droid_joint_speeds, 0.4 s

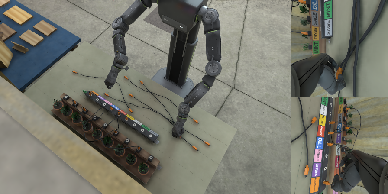R joints 53 26 -62 80 12 -60 6, 673 -154 148, 39 -51 -77, 80 60 0, 15, tips 15 20 91, 14 59 92, 6 37 62, -8 34 55, -18 32 50. L joints 55 39 -89 51 18 -29 26, 641 417 2, 18 62 -77, -92 37 9, 2, tips 14 -28 90, 15 -49 90, 6 -37 58, -8 -34 52, -18 -33 47. Torso joints 823. Base. Camera 1146 503 1314, -41 -29 -87, -59 81 0

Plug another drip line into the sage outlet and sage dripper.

[0.00, 0.01, 0.00, 0.02, 0.00, -0.01, 0.00, 0.81, 0.000, 0.000, 0.000, 0.000, 0.000, 0.000, 0.000, 0.000, 0.000, 0.000, 0.000, 0.000, 0.000, 0.000, 0.000, 0.11, 0.25, 0.03, 0.55, 0.05, -0.34, -0.04, 1.00, -0.002, 0.007, 0.006, -0.002, -0.005, 0.006, 0.000, 0.000, -0.006, 0.000, 0.000, -0.006, -0.001, -0.002, -0.005, 0.000, 0.000, 0.000, 0.000]
